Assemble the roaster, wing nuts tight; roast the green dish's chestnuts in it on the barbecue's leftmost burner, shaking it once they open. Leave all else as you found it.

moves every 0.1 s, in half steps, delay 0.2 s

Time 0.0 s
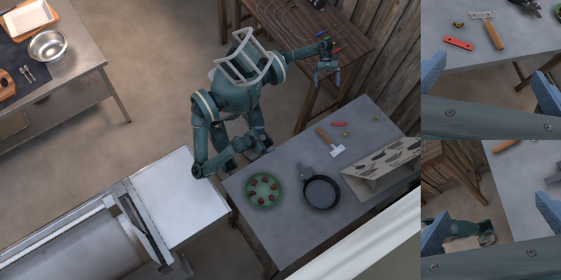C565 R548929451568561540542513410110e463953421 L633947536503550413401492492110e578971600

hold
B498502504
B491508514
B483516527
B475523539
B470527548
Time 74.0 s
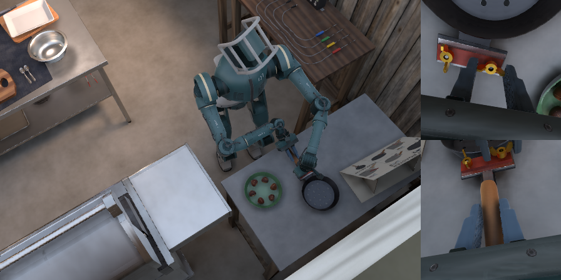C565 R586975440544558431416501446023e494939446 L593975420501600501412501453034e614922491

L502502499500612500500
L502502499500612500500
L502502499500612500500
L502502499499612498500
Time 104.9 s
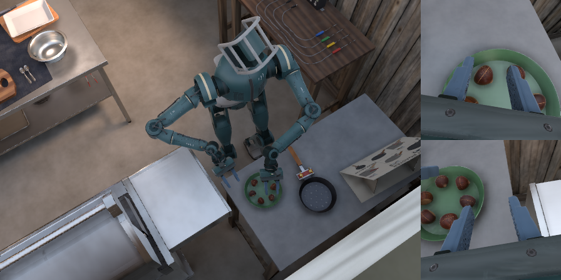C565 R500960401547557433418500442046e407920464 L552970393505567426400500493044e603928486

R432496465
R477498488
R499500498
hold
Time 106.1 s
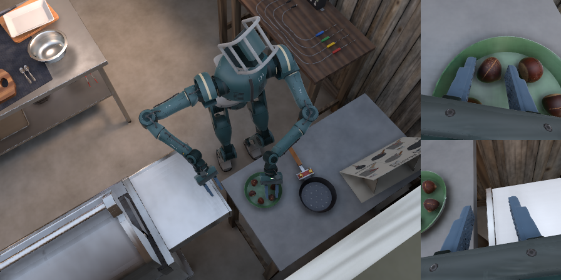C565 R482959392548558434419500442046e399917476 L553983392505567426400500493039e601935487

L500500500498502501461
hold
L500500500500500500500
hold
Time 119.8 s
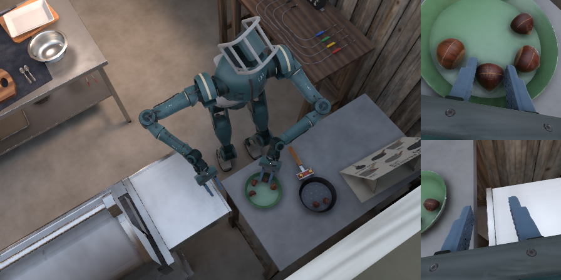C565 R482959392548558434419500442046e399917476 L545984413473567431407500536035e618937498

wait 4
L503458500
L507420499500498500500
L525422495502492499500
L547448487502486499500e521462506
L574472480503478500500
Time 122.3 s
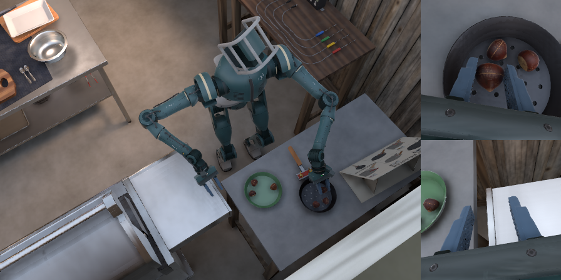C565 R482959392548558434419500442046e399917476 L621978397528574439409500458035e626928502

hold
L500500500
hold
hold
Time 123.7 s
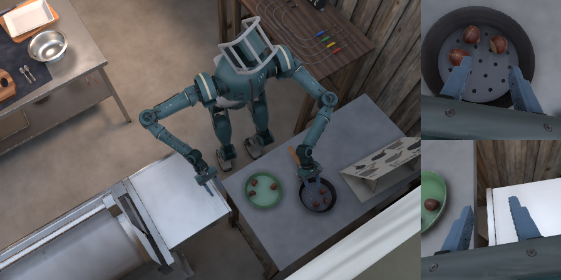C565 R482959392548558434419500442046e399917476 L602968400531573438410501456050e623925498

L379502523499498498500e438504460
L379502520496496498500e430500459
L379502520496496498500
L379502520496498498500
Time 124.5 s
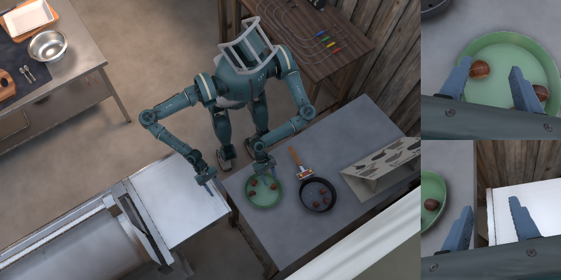C565 R482959392548558434419500442046e399917476 L549968408535568436412501453050e594928483

L478502505e479498497
Le500500500
hold
hold
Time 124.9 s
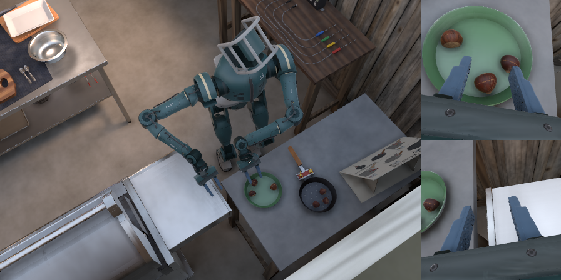C565 R482959392548558434419500442046e399917476 L533969411537567435413500451050e580925480

L496538498500500500495
L495572497
L496574498
L500554500
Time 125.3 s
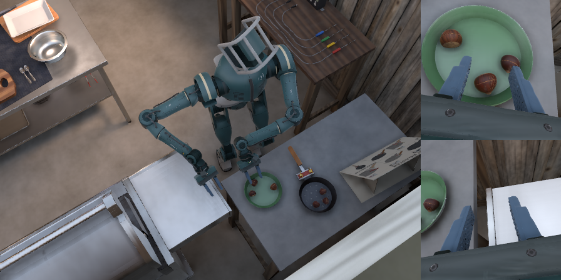C565 R482959392548558434419500442046e399916476 L533971411536567435413500451049e580927480

L500528500
L500508500
hold
L500500500501500502460
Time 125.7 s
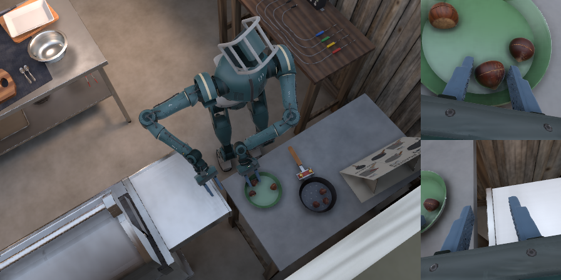C565 R482959392548558434419500442046e399916476 L533983411537567435413500451045e578933481

L500500500501500502460
L500500500500500500460
hold
hold
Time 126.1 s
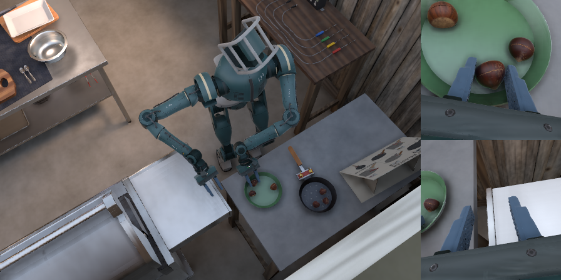C565 R482959392548558434419500442046e399916476 L533983411536567435413500451036e578933481

hold
L500458500
L506420498
L526420494
L548446486503502500500
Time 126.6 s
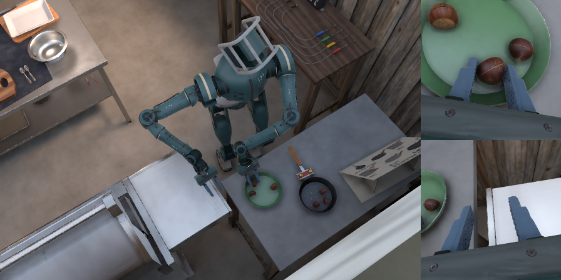C565 R482959392548558434419500442046e399917476 L533980411536567435413500451036e578931481

L572474477504502502500
L591492471504502502500
L597500469503504503500
L597500469503504503500
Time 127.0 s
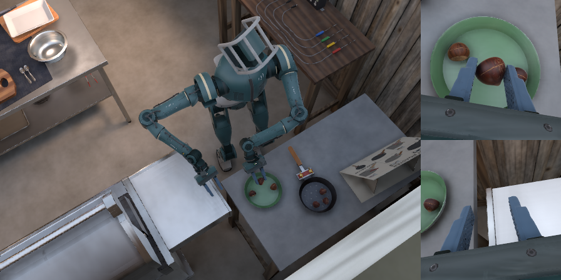C565 R482959392548558434419500442046e399916476 L542968408535568436412500452036e588924481

L598500471
L598500471503502500500
L598500471504502502500
L598500471504502502500
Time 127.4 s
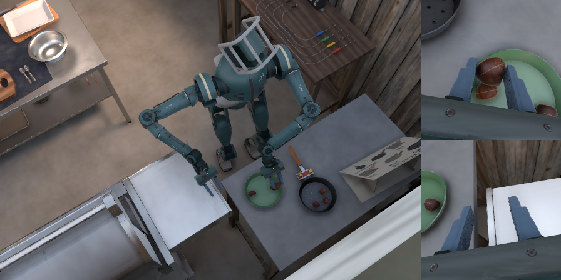C565 R482959392548558434419500442046e399916476 L564968401532570437411500454036e602924485

L597500469504502502500
L597502469503504503500
L595504470501504502500
L588512474503502500500
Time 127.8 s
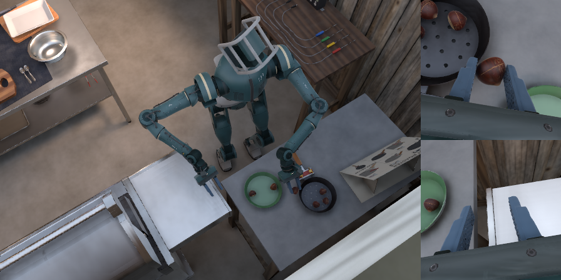C565 R482959392548558434419500442046e399916476 L585968395531573439410500456036e612923490

L560538481
L531564490
L512570495500500500500
L503558500500500500510
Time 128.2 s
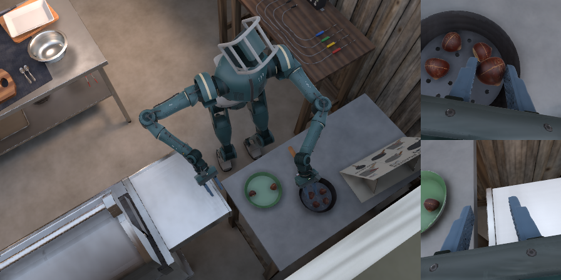C565 R482959392548558434419500442046e399916476 L603972390529575440410500457036e615925492

L498534501500500500508
hold
hold
hold
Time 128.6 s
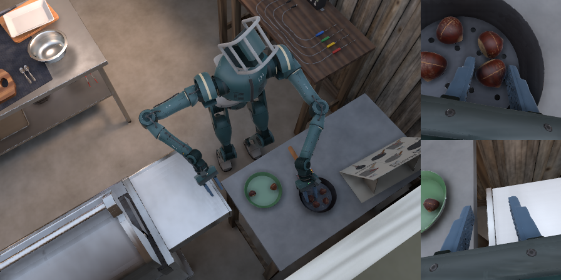C565 R482959392548558434419500442046e399916476 L605984389529575440410500457044e613931492

hold
L500460500e510476502
L496422501500504500503e517456502
L476420502498510501500
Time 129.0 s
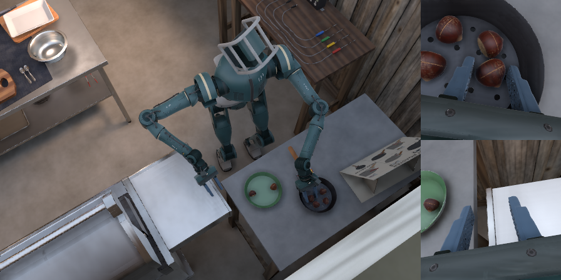C565 R482959392548558434419500442046e399916476 L604984389529575440410500457044e613931492

L451446504498518501500
L425472507497528500500
L406490508494536499500
L394500510496538501500
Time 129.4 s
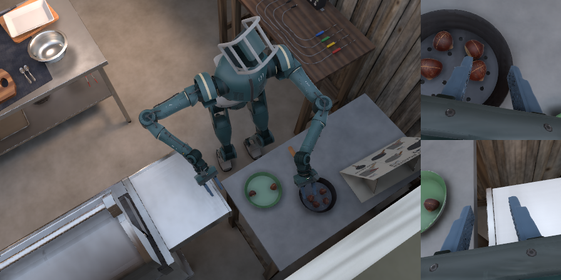C565 R482959392548558434419500442046e399916476 L597969390522574436406500467047e616923493

L391502510496540501500
L392500511496540501500
L395500512496540501500e484502490
L392500511496540501500e479502487
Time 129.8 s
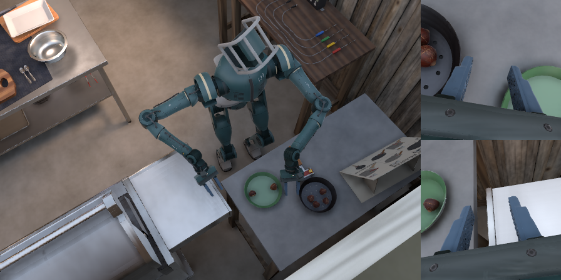C565 R482959392548558434419500442046e399916476 L574968392502572430400499495047e616924492

L392500511496540501500e474504485
L394502513496540501500e472506485
L395500515496540501500e469504484
L393500516496540501500e466502484
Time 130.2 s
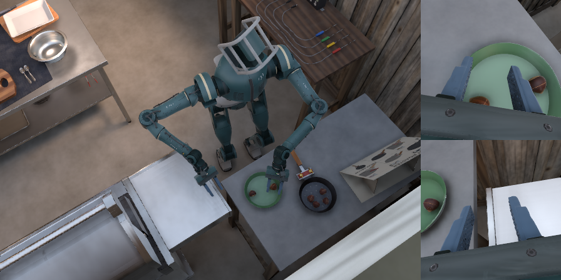C565 R482959392548558434419500442046e399917476 L551968394481569431403499525047e611925490

L402500514496536501500
L440500509496522501500
L480500504
hold
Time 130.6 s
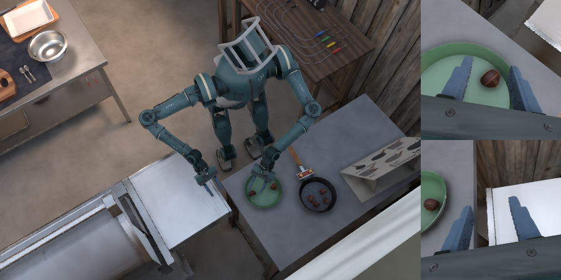C565 R482959392548558434419500442046e399917476 L529969397462567436414500551047e603926486

hold
hold
hold
L502536499500500500494
L500572497
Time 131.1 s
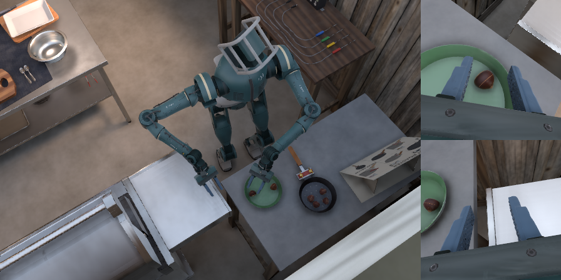C565 R482959392548558434419500442046e399917476 L529969397461567436414500552047e602926486

L499574498502500499500
L499554498
L498528501
hold
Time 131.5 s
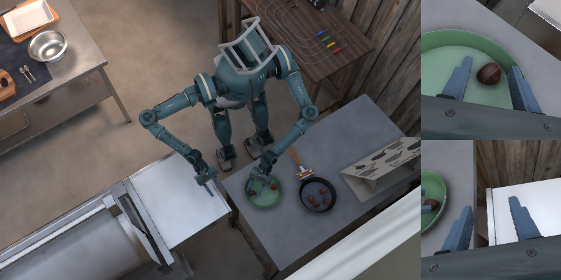C565 R482959392548558434419500442046e399917476 L529981397462567437414500552045e601932486

hold
L502500499500500500460
hold
L500500500
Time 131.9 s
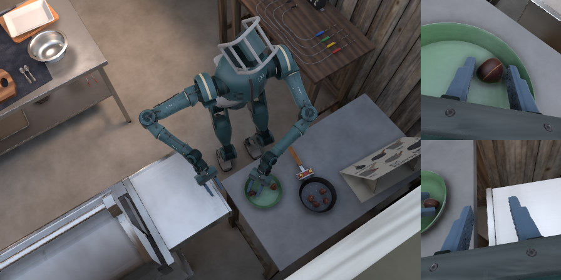C565 R482959392548558434419500442046e399917476 L528983397462567437414500552036e600934486

hold
hold
hold
L503456500500498500500
L508416501500496500500
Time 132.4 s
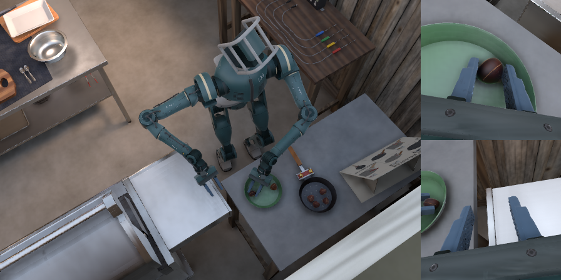C565 R482959392548558434419500442046e399917476 L528983397462567437414500552032e600934486

L533420502504490499500e527448501
L561450504510482499500
L589476504513472500500
L608494504514466498500
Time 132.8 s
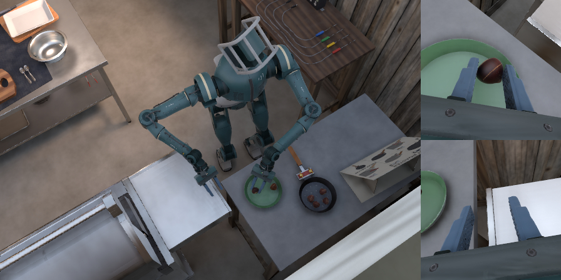C565 R482959392548557434419500442046e399917476 L534970397466569436411499546032e603927486

L613500505514464498500
L614502506514462498500
L614502506514462498500
L614500506516464500500e531480518
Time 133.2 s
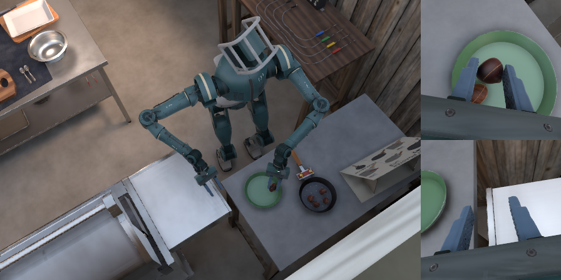C565 R482959392548558434419500442046e399917476 L556968399482575437403496522032e613923491

L616500508517464499500
L614502509516464497500
L614502509514462498500
L614500509514462498500
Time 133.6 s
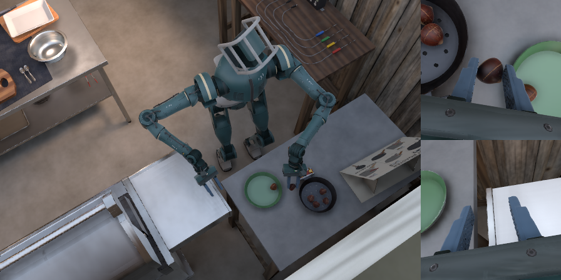C565 R482959392548558434419500442046e399917476 L582968401500582443400495494032e620920495

L611502509514464498500
L604508510514466498500
L576536507512476498500
L545562504507486499500
